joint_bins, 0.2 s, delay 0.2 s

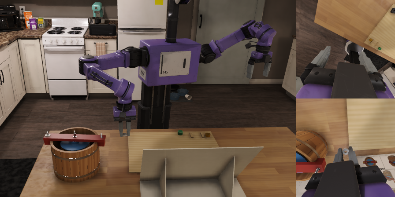R joints 93 73 86 93 59 106 -3, 508 -391 1033, 0 0 -100, 19 98 0, 21. L joints 151 48 45 96 -17 -115 71, 482 328 1222, 0 0 -100, 0 -100 0, 94. Torso joints 815. Base. Camera 1543 -710 1695, -84 35 -41, 37 93 3

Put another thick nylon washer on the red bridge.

135 124 124 101 124 135 102 40 128 128 128 128 128 128 128 255 128 128 128 128
